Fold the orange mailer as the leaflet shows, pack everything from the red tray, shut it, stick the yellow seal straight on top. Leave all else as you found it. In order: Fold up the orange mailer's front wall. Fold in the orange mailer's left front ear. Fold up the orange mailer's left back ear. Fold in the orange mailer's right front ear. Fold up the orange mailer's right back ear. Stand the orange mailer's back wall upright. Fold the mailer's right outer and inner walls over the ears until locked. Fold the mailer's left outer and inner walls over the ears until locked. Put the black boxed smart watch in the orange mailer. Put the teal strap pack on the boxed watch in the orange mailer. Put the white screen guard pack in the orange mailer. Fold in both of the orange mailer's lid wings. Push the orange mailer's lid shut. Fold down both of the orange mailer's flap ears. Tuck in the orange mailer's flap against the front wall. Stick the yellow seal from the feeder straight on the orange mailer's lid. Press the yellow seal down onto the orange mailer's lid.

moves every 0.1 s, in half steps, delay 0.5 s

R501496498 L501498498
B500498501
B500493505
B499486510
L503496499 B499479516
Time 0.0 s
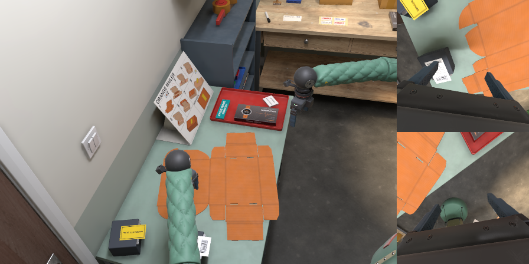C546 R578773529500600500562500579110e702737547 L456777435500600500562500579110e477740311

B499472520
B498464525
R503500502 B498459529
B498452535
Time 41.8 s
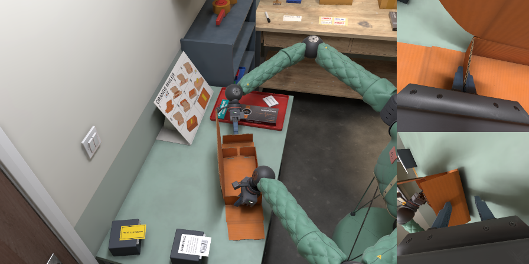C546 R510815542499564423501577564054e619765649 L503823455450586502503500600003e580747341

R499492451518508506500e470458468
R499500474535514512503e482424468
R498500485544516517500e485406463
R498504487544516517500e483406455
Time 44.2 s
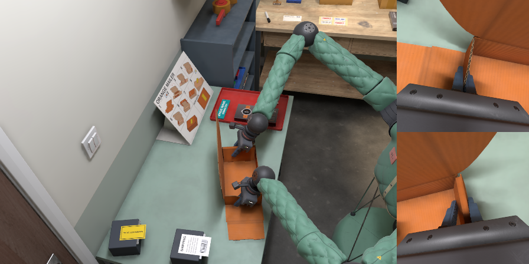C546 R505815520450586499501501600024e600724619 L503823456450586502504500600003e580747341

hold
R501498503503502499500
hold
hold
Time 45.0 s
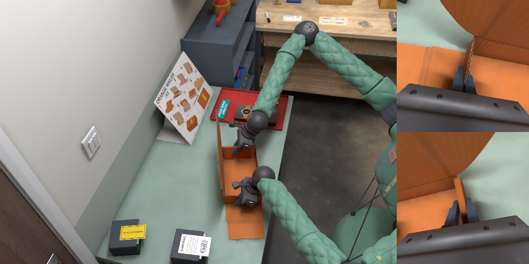C546 R505814521450587500502501600016e601724619 L503823456450586502504500600002e580747341

R500498500502500501504
hold
hold
hold
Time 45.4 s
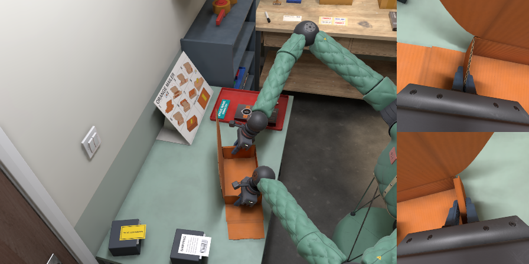C546 R505814521450587500502501600015e601724619 L503823456450586503504499600002e580747341

hold
hold
hold
hold
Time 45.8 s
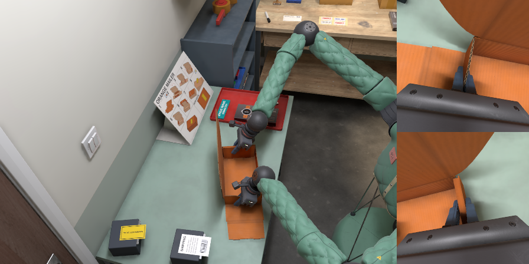C546 R505814521450587500502501600015e601724619 L503823456450586503504499600002e580747341

R502506501
R502516501
R502524501
R503534499
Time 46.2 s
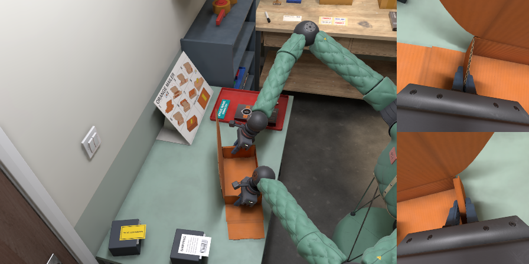C546 R505814521450587501502500600014e601724619 L503823456450586503504499600002e580747341

R501538498
R501540498e476536497
R501534498e478546506
R501534498e480548507
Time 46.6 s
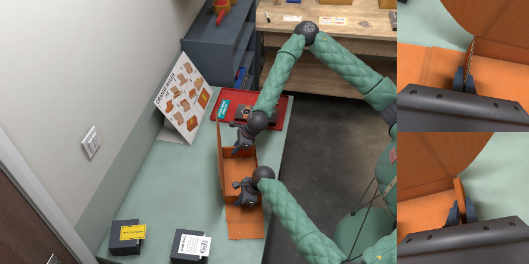C546 R505815522449586501502500600014e601724619 L503823456450586502504500600002e579747342

R501532498e483538501
R501532498
R499532497
hold
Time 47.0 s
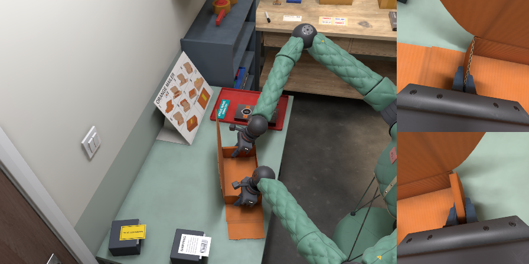C546 R505821522450586502502499600013e598729619 L503823456450586502504500600002e579747342

R498528499
hold
hold
R498514499499500506490 L501506498500500500515
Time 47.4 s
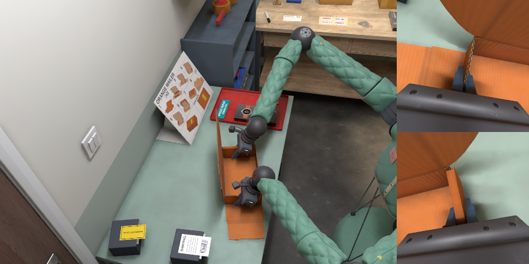C546 R505822522452588502502499600013e597732620 L503823456450586502504500600002e579747342

R498502499 L501500498499500497500
R497500498 L501466498499500478500
R498500499 L503422495500498458500
L512392488501498447500
L520398475502498445500
